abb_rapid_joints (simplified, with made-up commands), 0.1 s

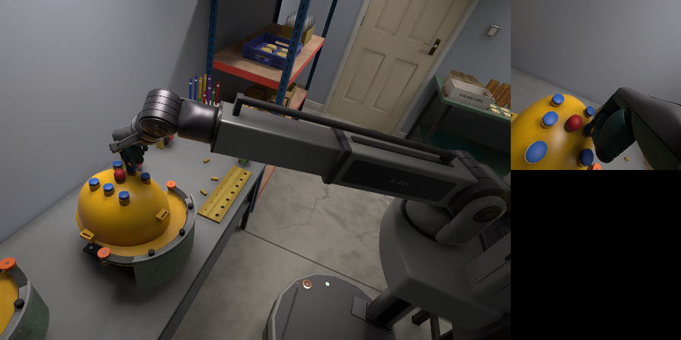R joints -25 97 222 -27 -69 47, 798 270 295, 2 0 -100, 94 -33 2, 0, tips 21 45 80, 18 50 119, 6 36 87, -9 32 78, -20 32 71. Torso joints 688. Base. Camera 395 671 782, 18 -74 -65, -91 -37 18
MoveAbsJ [-24.6,96.9,222.4,-27.0,-69.2,47.3], v10, fine, tool0;
g_MoveTo 0.0;
Set_thumb [21.3,44.6,80.0];
Set_index [17.6,50.4,119.5];
Set_middle [5.8,36.2,86.5];
Set_ring [-8.7,31.6,78.0];
Set_little [-19.6,32.0,71.0];
Set_torso [688.4];
Set_base [0.0,0.0,0.0];

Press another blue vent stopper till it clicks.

MoveAbsJ [-24.6,96.8,222.6,-26.9,-69.3,47.2], v10, fine, tool0;
Set_thumb [21.4,44.8,80.3];
Set_index [18.0,50.4,119.2];
Set_middle [5.9,36.2,86.6];
Set_ring [-8.6,31.5,78.2];
Set_little [-19.0,31.8,71.8];
Set_base [0.0,-0.2,0.0];
